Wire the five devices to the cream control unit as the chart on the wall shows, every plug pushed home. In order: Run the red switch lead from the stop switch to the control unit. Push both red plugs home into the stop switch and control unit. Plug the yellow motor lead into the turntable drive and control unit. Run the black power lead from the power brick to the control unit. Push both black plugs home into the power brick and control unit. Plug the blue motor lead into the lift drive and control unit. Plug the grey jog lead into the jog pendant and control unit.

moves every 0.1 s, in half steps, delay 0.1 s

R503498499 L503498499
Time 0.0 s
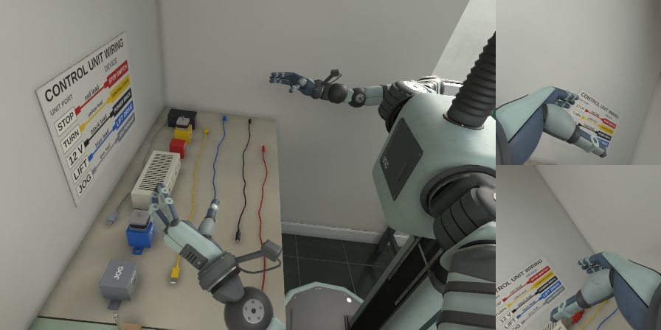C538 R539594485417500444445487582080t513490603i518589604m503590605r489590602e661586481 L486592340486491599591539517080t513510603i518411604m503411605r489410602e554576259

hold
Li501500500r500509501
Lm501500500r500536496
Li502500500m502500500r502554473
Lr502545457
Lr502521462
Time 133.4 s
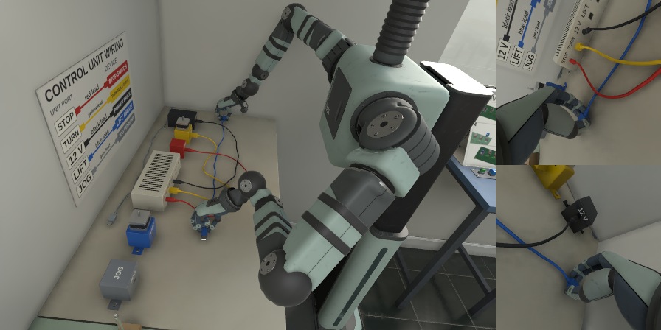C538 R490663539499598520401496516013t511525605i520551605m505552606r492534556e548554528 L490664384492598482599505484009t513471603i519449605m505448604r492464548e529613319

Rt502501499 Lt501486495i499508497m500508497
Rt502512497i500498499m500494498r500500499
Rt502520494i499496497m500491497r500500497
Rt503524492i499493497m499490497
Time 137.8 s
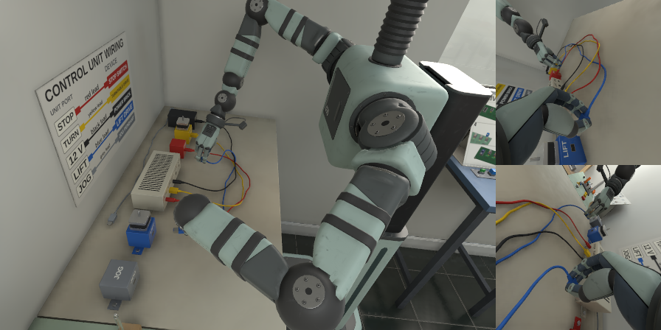C538 R479652444480598502470496405009t513529604i520549605m505552606r492536547e516544496 L480654374480598505498505400009t513472604i520451605m505448605r492463546e533595301

R484506440498468499500 L482506490500524500500
R479510466498478499500 L481508494500516500500
R481510488499486502500 L484506499500510500500
R490504497 L493504502
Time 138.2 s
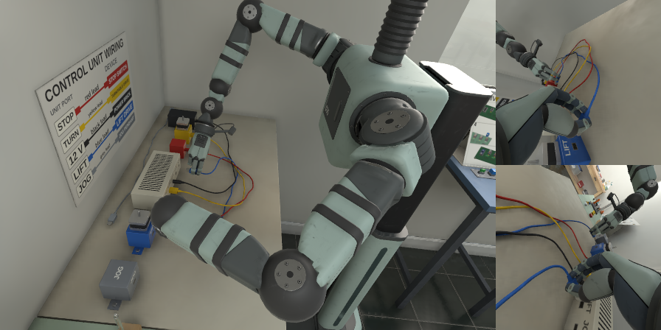C538 R475654432480598498491496401009t513529604i520549605m505552606r492536547e510548486 L475656372481598509482505402009t513472604i520451605m505448605r492463546e527593304

R497500501500498500500 L499500502
L502498501497500501500
hold
L502498501500500500500
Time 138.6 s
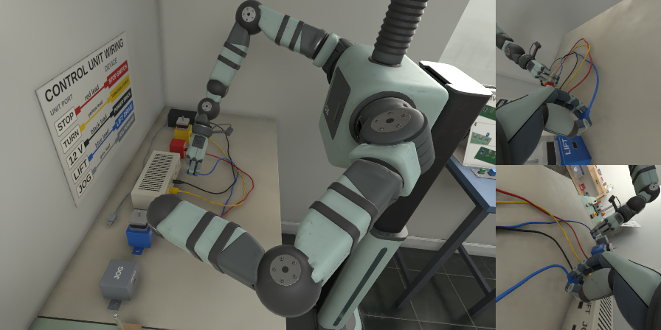C538 R474654432479598497493496400009t513529604i520549605m505552606r492536547e510549485 L474656372481598508481504402009t513472604i520451605m505448605r492463546e525592306

hold
hold
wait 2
R503498503 L503500503
hold
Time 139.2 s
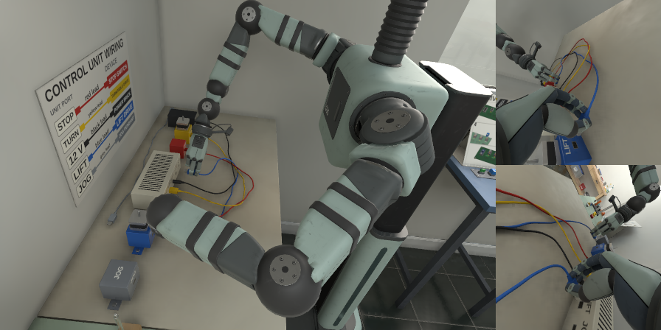C538 R474654432479598497493496400009t513529604i520549605m505552606r492536547e510549485 L474656372481598508481504402009t513472604i520451605m505448605r492463546e525592306

hold
hold
R497504503499492502500 L489506503499504502500
R492510506499486504500 L473512504499506504500
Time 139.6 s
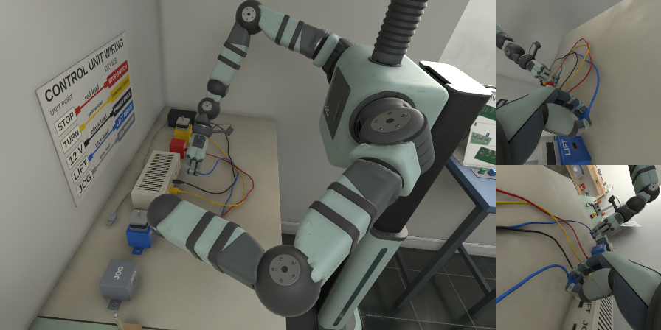C538 R474654433479598497493496400009t513529604i520549605m505552606r492536547e510549485 L474656373481598508480504402009t513472604i520451605m505448605r492463546e525593306

R489514507499482504500 L472512503
R490512505499482502500 L480506504
R488506505501488503500 L491502503
R489504503
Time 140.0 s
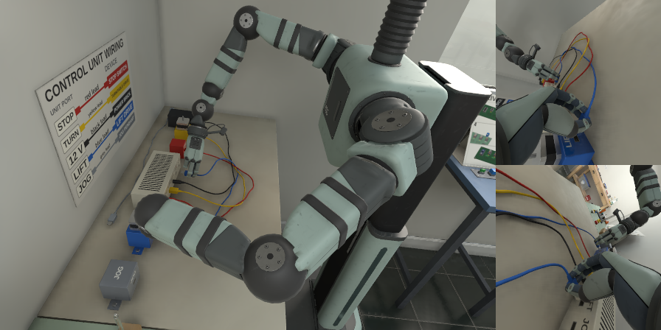C538 R471657434478597494507496400009t513529604i520549605m505552606r492536547e508553484 L468659374480598508478504403009t513472604i520451605m505448605r492463546e521593310

R493502502
hold
R502498501 L502498501
hold
hold
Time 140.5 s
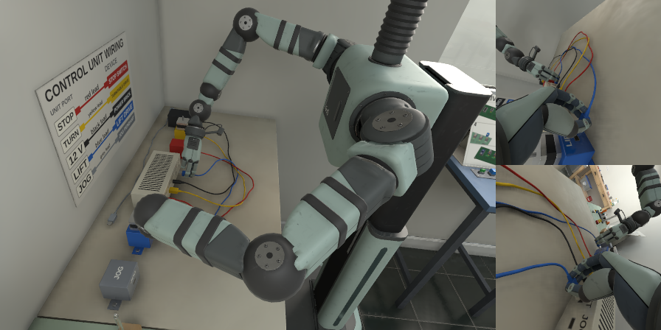C538 R470657434477597494507496400009t513529604i520549605m505552606r492536547e508554483 L468659373480598508478504402009t513472604i520451605m505448605r492463546e521593310

R497500501 L498498499
R493500502501500498500 L492498499
R493500502 L492498499
R493498502 L492498499e492488506
R496498499 L494498500e490486505
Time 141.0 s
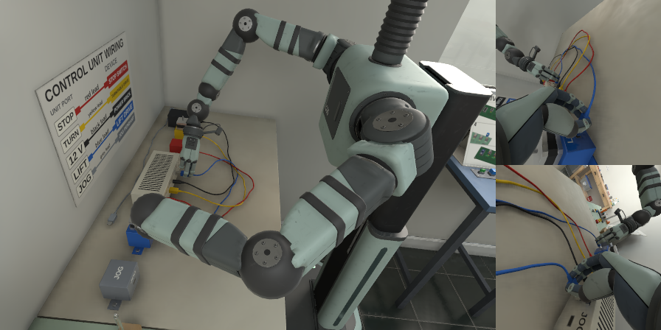C538 R468657434478597495507496400009t513529604i520549605m505552606r492536547e508555483 L467659373480598508478504402009t513472604i520451605m505448605r492463546e520592311

R499498496 L494496498e489490507
R499498496 L494496500e491492508
R499498496 L492496499t501486496i498507498m500508497e494490506
R499500496 L492498499t501485494i498508497m500509496e494488504
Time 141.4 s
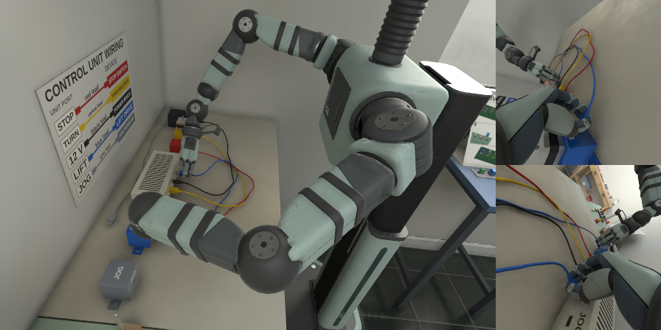C538 R468657433478597495507496400009t513529604i520549605m505552606r492536547e508555482 L466659373480598508478504403009t513471604i520450605m505448605r492463546e518590312

R497500495 Lt501484494i498510497m500510496e494492504
R496498499
R494498504
R494498506t500515495 Li498510496
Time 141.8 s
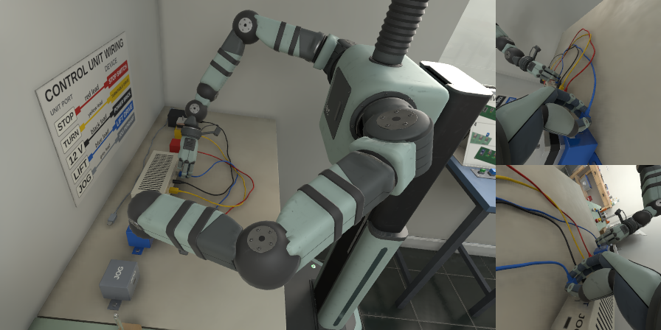C538 R467657433478597495507496400009t514529604i520549605m505551606r492536547e508555482 L465659373480598508478504403009t515470604i520450606m506448606r492463546e517588312

R494498506t501517494i498493498m500491496
R494498506t501519493i498492497m500490495
R494500504t501519493m500489495
hold
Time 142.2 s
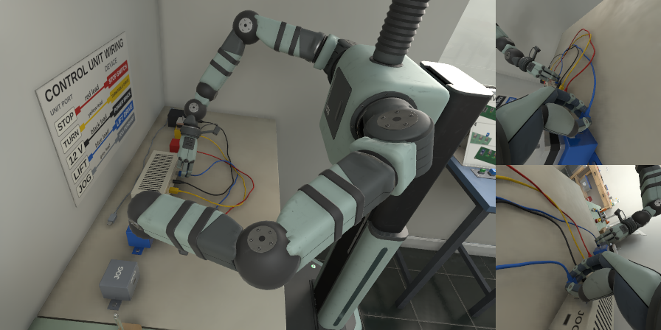C538 R467657433479598494507496400008t514530604i520550605m505552606r492536547e508555482 L465658373480598508478504403009t515470604i521450605m506448606r492463546e517588312

hold
hold
R490500505 L490498499
R483500507 L486496498e494490506
R479498508 L480496496501498503500e489486507
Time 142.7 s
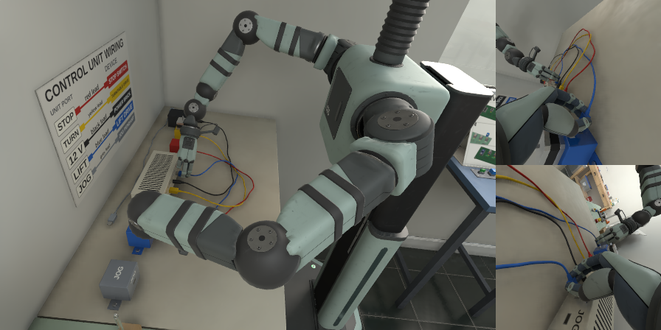C538 R466657433479598494507496400008t514530604i520550605m506552606r492536547e508556482 L465658373480598508478504403009t515470604i521450605m506448606r492463546e517588312

R478498510501500503500 L476496496e489488509
R474498510 L474498496e488488511
R469500511 L470496495t499485494m498512494e486488512
L466496493t500485494m498511495e488488511
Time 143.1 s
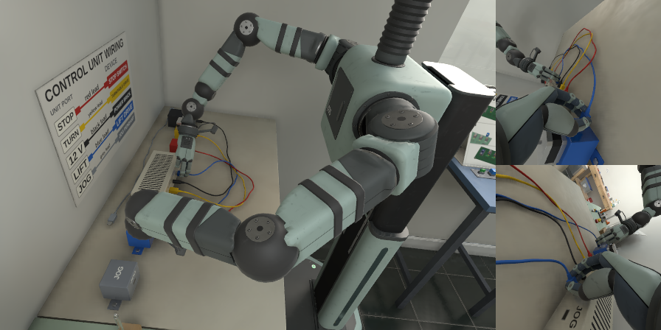C538 R465657434479598494509496400008t515531604i521551605m506553606r492536547e507557482 L464658373481598509477505403009t515469604i521449605m506447606r492463546e515586314

R472500510 L463496492e486486510
L464496495e491488508
L466496495e494490504
hold
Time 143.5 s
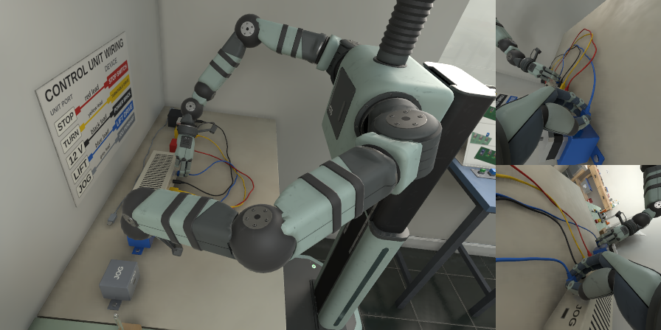C538 R465657434480598494509495401008t516532604i521552605m507554606r492536547e507558482 L463658372482598509477505403008t517467603i523446606m505445606r492463546e514584315

hold
R469500511 L465498493
R464500514 L461498491
R459500516 L459498491e492486506
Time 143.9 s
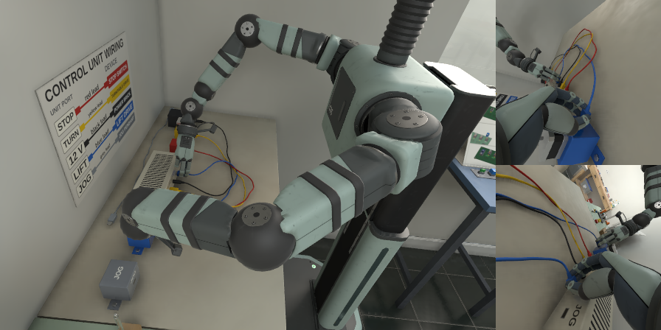C538 R465657434480598494509495401008t516532604i522552606m507554606r492536547e507558482 L463658372482598509476505403008t517466603i524445606m505444607r492463546e513583316

R457500516 L457498490
R457502516 L456498492
R458502514 L458498493
R465500512
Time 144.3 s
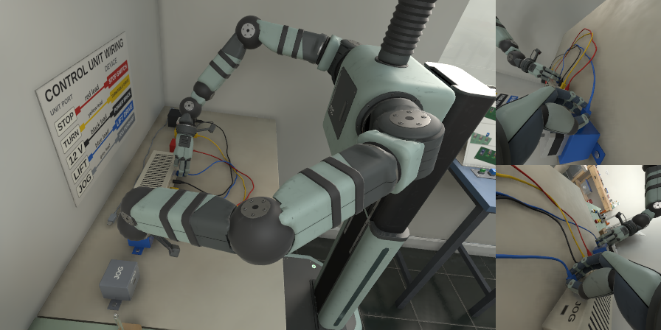C538 R463657435480598493510495401008t517534603i523555606m507556607r492536547e507560482 L461658372482598510476505403008t516464602i525443607m505442607r492463546e512582317

Lt498492496
hold
hold
R477498507t499507497i497493498m499492497 L478498497t499496498i496509498m500508497
R486500504t500499500i500499500m500499500 L487498500t500500501i500501500m500501500
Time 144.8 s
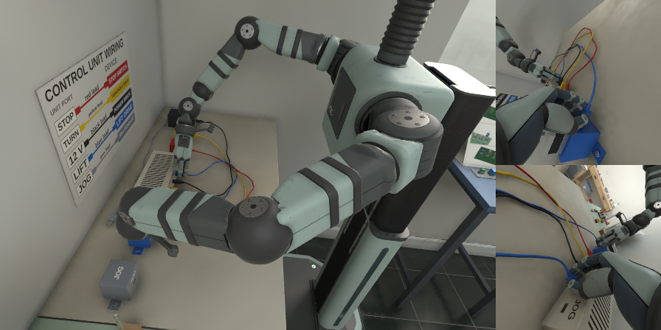C538 R463657435480598493510495401008t517534603i523555606m507556607r492536547e507559482 L461658372482598509476505403008t516463601i525443607m505442607r492463546e512582316

R491498503i500501500m500501500 L491498501t500501500i500499500m500499500
R493496502 L495496503
R497486501t500499500i499501500m500500499 L501484504t500501500i498499500m500500499
R503472503499504502500i499501500m500501500 L507472504t500501500m500500499
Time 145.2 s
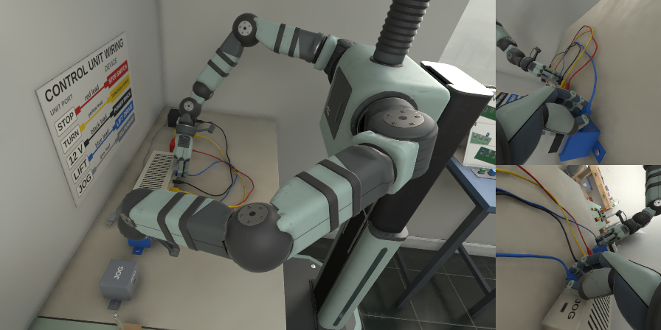C538 R463657435479598494508496400012t517533604i524556606m507559607r492536547e507557482 L461658371480598509478504403011t517465602i527441607m505440608r492463546e514582314

R524466516499512502500t499495500i499504499m500504499 L526468504499488502500t500505500i498496499m500496499
R550470535500524500500t498489501i497505499m499505499r500499504e524454543 L549472505500478500500t498509502i497498499m500498500r500501502
R564472556500536500500t497485501i497508500m499507499e536454564 L560478509502466501500t497511502i496501499m500501499r500503506
R563476577501546498500t497484501i497508500m499507499r500499504 L555484512502458501500t497509502m500504499r500502505
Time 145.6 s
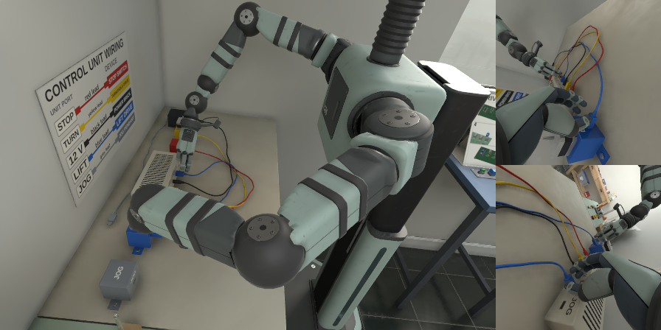C538 R469651440478597497496496400023t516526604i522561606m507562606r492535549e513546491 L467652372479597506489504401020t516471603i523438606m505438607r492464547e522581304

R553486597501554498500t497485500i498509500m499509499r500499505 L542490512502452501500t498506501i498503499r500501505
R539496607499560497500t498486500i499510500m499510500 L529496509502448501500i499502500r500500504
R533502614499564496500t499487500i500511500m499511500r500499503 L523498507504444501500i499502500
R530504615501564496500i500507500m500507500 L523500507504444501500t499501500r500500502
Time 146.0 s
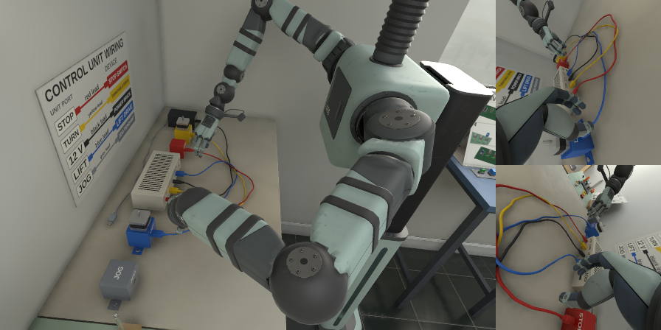C538 R479649462480598505456496410052t513508605i520573606m506573606r492534554e525541507 L475650374477597499526505404024t513478604i521441606m505442606r492466554e530582297

R530504615501564498500m500503500r500500501 L525500506502444501500
R530502615501564498500 L523500505502444501500
R530502615501562496500e560500547 L523502507502444501500
R528504616501562496500 L523502507502444501500
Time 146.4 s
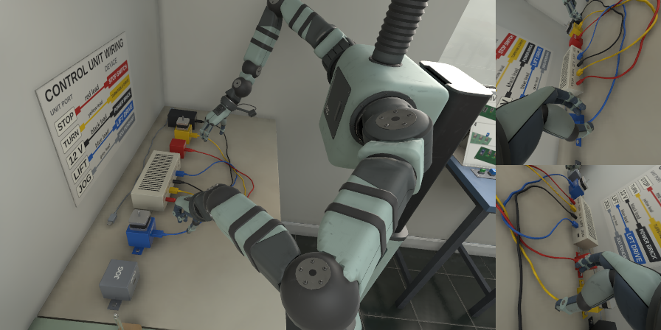C538 R485649484485598513423497437064t513501605i520578606m505578606r492534555e534541517 L479650375478597493559507420024t513479604i520442606m505442606r492466555e532584297

R528504616501564496500 L525504508500444500500
R527502612503562497500 L525504508500444500500e455530547
R522502587503548499500 L517500506501456503500e459530550
R518502562503534499500 L512500502502470501500
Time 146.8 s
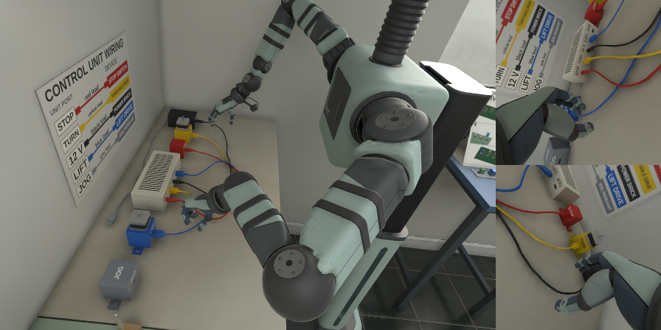C538 R491650510495598518402499479064t513501605i520578606m505578606r492534555e546541524 L485651377483597485587507450024t513479604i520442606m505442606r492466555e526589303

R516500549501528498500 L511504504501478498500e451510560
R512498546500526500500 L512502508503478499500e429476578
R510500541502522501500 L513500519504484499500e415424592
R508500532503518499500 L507498504500486500500e418382597
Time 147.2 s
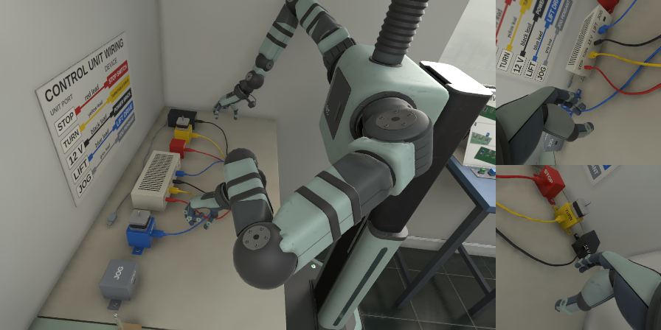C538 R494650522500598518400499502064t513501605i520578606m505578606r492534555e549540525 L487652378486598484594508468024t513479604i520442606m505442606r492466555e515590316

R508500528501514498500 L502500488496484501500e435388597
R508498526500514500500 L502498486497482501500e460420590
R509496518500512500500 L505498491500486500500e477450564
R506498506 L504498495e493476527
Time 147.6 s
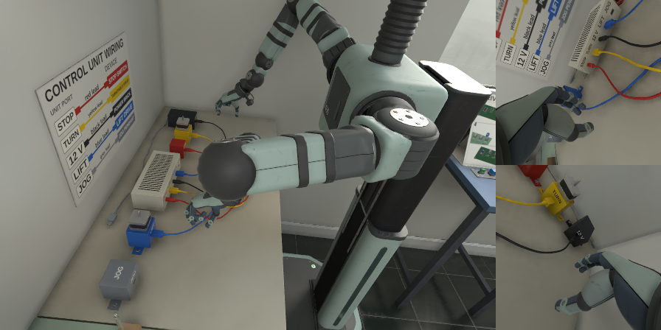C538 R495651529502598518401500515064t513501605i520578606m505578606r492534555e550540526 L488652378487597482597509478024t513479604i520442606m505442606r492466555e501568336

hold
hold
hold
hold
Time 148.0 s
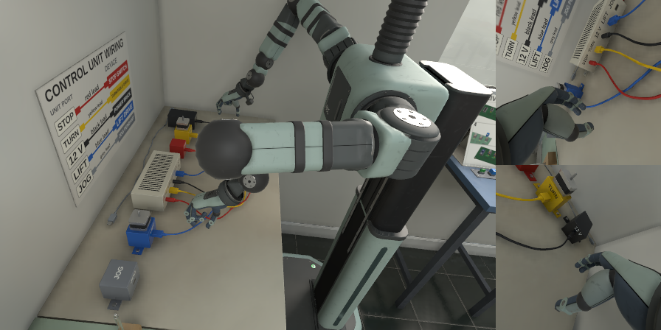C538 R496651530503598518401500517064t513501605i520578606m505578606r492534555e550540526 L488652378488598482598508481024t513479604i520442606m505442606r492466555e501565339

hold
R501498496
hold
hold
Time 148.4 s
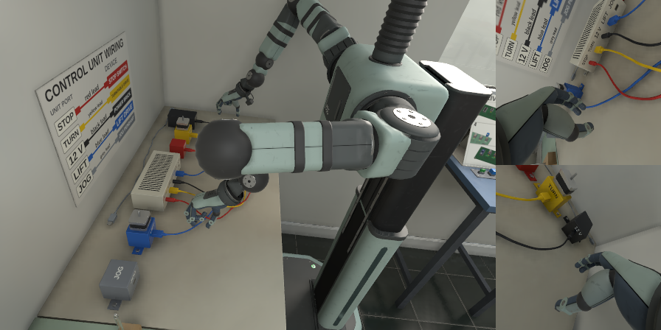C538 R496651530503598518401500517064t513501605i520578606m505578606r492534555e550540526 L488652378488598482598508481024t513479604i520442606m505442606r492466555e501565339

hold
B500496500
B499487500
B498476500
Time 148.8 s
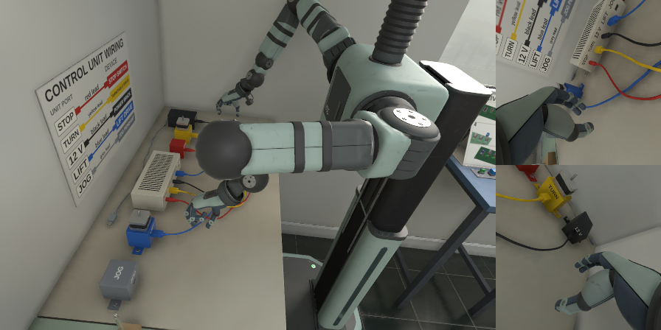C538 R496651530503598518401500517064t513501605i520578606m505578606r492534555e550540526 L488652378488598482598508481024t513479604i520442606m505442606r492466555e501565340

B498473500
B499480500
hold
hold
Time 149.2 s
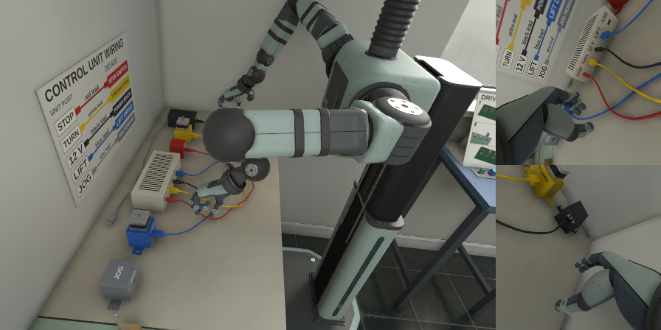C538 R497651541503598518401500517064t513501605i520578606m505578606r492534555e551540536 L490651389488597481598508481024t513479604i520442606m505442606r492466555e502565350

hold
hold
hold
hold
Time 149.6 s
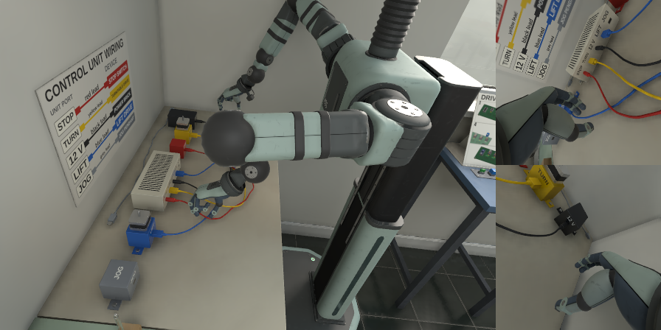C538 R496650538503598519401500517064t513501605i520578606m505578606r492534555e551540536 L489652386488598482598508481024t513479604i520442606m505442606r492466555e502565349

hold
hold
hold
R482476496 L482478496e502464492
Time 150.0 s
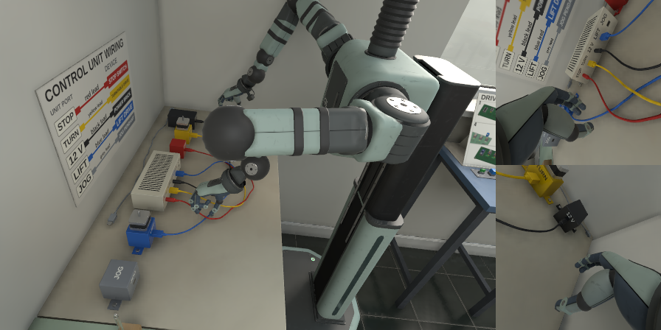C538 R497651541503598518401500517064t513501605i520578606m505578606r492534555e551540536 L489652388488598481598508481024t513479604i520442606m505442606r492466555e502565350

R461456502 L461454502e507426492
R442440504 L442440504e515414480
R427432504 L426434501e520436464
R411436503 L408438500
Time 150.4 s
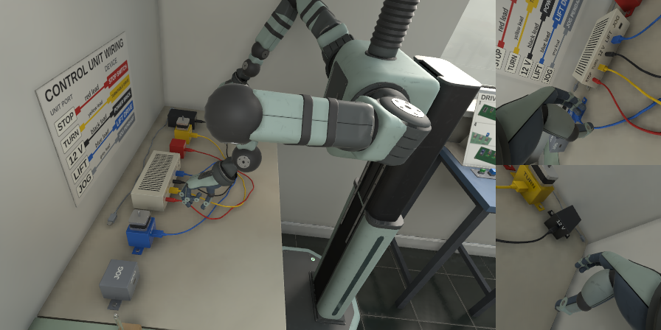C538 R489643541503598518401500517064t513501605i520578606m505578606r492534555e549535533 L482644388488598481598508481024t513479604i520442606m505442606r492466555e503553348

R396448502 L395450500
R385466505503500499500 L384468502
R382482508 L379484505
R382494508502500501500 L379494503e488520524
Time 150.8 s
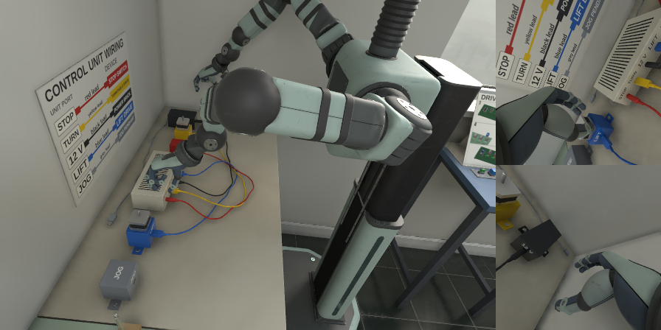C538 R464632542504598519401501517064t513501605i520578606m505578606r492534555e534535522 L456633389488598482598508481024t513479604i520442606m505442606r492466555e506547343

R384504507 L386504503e483534534
R404530505 L403530500
R430558502 L429560498
R464572501 L461574498
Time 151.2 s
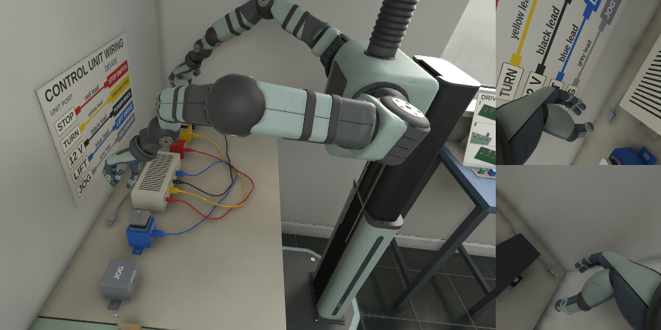C538 R443635543504598518401501517064t513501605i520578606m505578606r492534555e522546515 L434636390489598482598508481024t513479604i520442606m505442606r492466555e503553349

R489568501 L488572498
R499550502 L501556498
R503532499 L503540497
R503516497502500501500 L501520496
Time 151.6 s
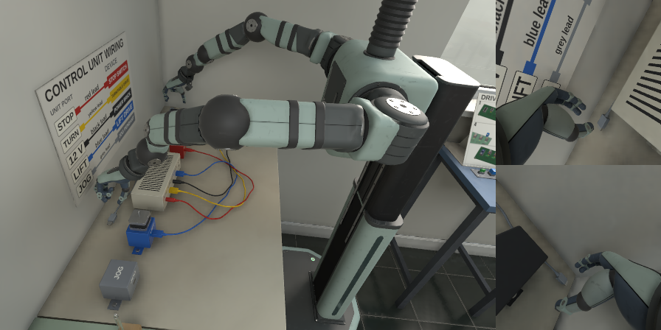C538 R437650543504598518402500517064t513501605i520578606m505578606r492534555e517562512 L429651391489598482598508481024t513479604i520442606m505442606r492466555e501564355

R501506496 L503508499
R501500498 L503502499
hold
hold
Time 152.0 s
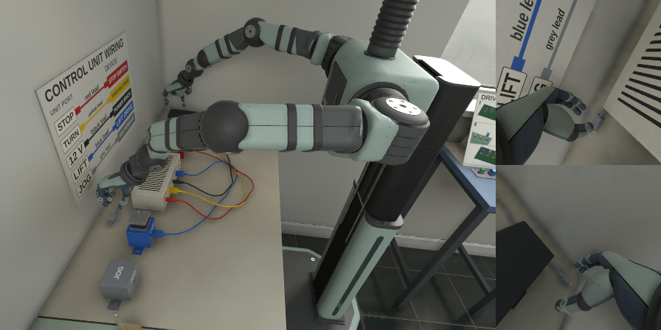C538 R437652543504598519402500517064t513501605i520578606m505578606r492534555e516565511 L428654390488598482598508481024t513479604i520442606m505442606r492466555e501566356

hold
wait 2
R505496497 L501498496
hold
hold
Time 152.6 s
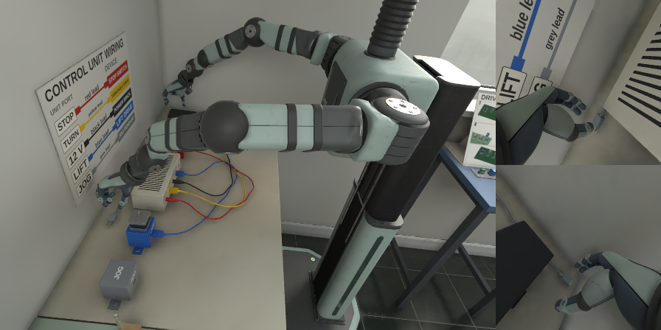C538 R437652543503598519402500517064t513501605i520578606m505578606r492534555e516565511 L428654390488598482598508481024t513479604i520442606m505442606r492466555e501566356

hold
R498512499 L505514497501498496500t500504501i500497500m500497500
R496530501 L508530496501498490500t500507501i500493500m500494500
R496540501502502501500 L507540498500500487500t500510500i500490500m500491500
R496538501 L505538497499500491500t500511500i500489500m500489500
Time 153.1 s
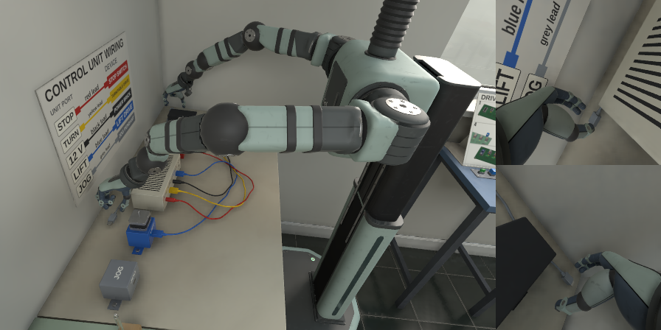C538 R437656543504598519402500517064t513501605i520578606m505578606r492534555e516569510 L429657390492598482598505482029t512482605i520440606m505439606r492466555e500568357

R499528497 L507530498t500510500i500491500m500491500
R503518497 L505518497t500506500
R505506497499500502500 L503510497
L503504499
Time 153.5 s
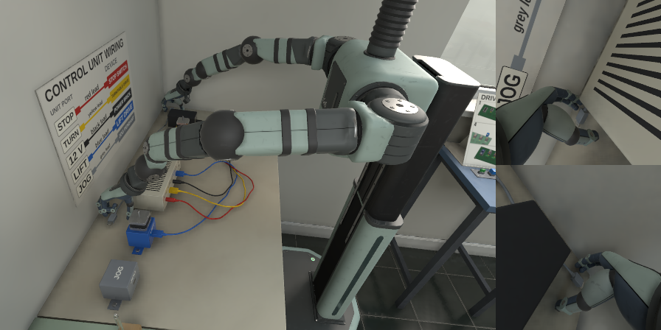C538 R435662544503598519402499519064t513501605i520578606m505578606r492534555e516579508 L430664390496598481598501482053t512493605i520428606m505428606r492466555e501573360

R505502497
hold
Ri500499499
hold
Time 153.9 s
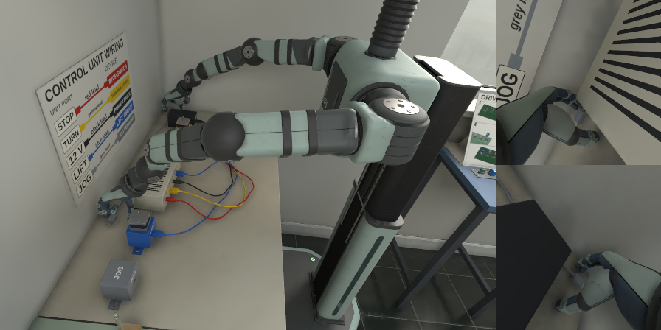C538 R435663544502598519402499519064t513501605i520578606m505578606r492534555e516580508 L430665390496598481598501482053t512494605i520427606m505428606r492466555e501573360

hold
L503500499
L503502499
Ri501499501 L503502499501500498500
Li500499499
hold
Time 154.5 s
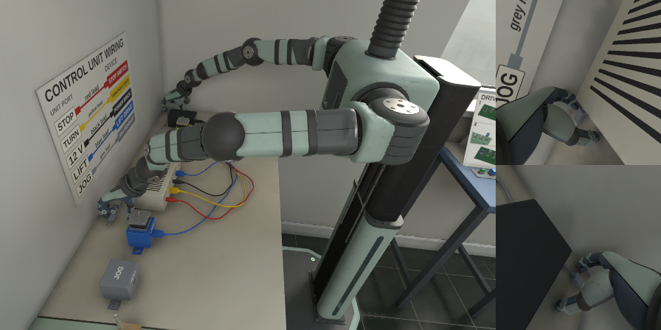C538 R435663544502598519402499519064t513501605i520578605m505578606r492534555e516580508 L430665390496598482598501482053t512494605i520428606m505428606r492466555e501574360

hold
R505500497i500498500m500499500 L503500499i500502500m500502499
R505498497t500504500i500495500m500495500 L503498499t500496500i500506501m500505500
Rt500508500i500491500m500492500 Lt500493500i500510501m500509500
Rt500510500i500489500m500490500 Lt500490499i500512500m500510500
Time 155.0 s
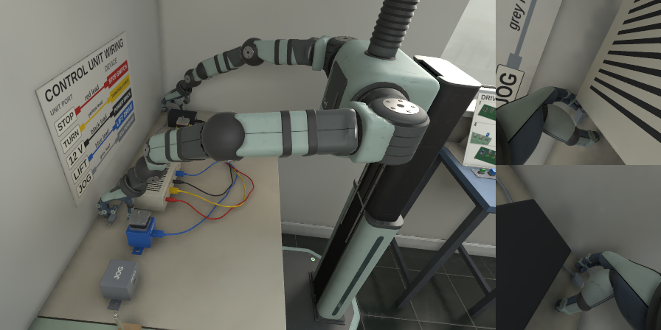C538 R435663544502598519402499519062t513502605i520577605m505577606r492534555e516580508 L430665390496598482598500482052t512493605i520428605m505430605r492466555e501574361

Rt500510499i500488500m500489499 Lt500490500i500512500
Rt500510500i500488500m500489500 Lt500491500i500505500m500505500
R507498498t500510500i500489500m500494500 Lt500497500i500504500m500504500
Rt500503500i500495500m500495500 Li500501500m500501500
